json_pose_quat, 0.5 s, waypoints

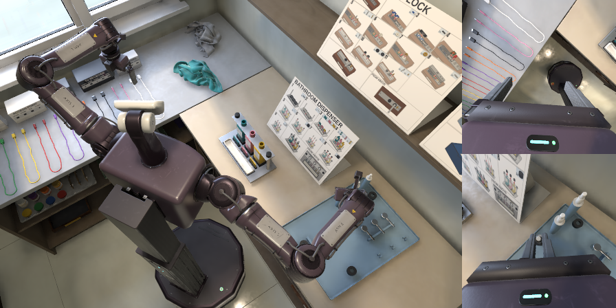R 407 -570 933, 55 16 -82, 28 -96 0, 13. L 399 442 1180, 0 0 -100, 0 -100 0, 110. Base. Camera -271 -475 2190, 44 28 -86, 44 -89 -6
{"right": {"position": [0.407, -0.570, 0.933], "rotation": [0.042, -0.944, -0.135, -0.297], "gripper": 0.013}, "left": {"position": [0.399, 0.442, 1.180], "rotation": [0.000, 1.000, 0.000, -0.001], "gripper": 0.110}, "base": [0.000, 0.000, 0.000]}

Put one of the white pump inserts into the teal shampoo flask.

{"right": {"position": [0.411, -0.556, 1.066], "gripper": 0.000}, "left": {"position": [0.398, 0.442, 1.180]}}
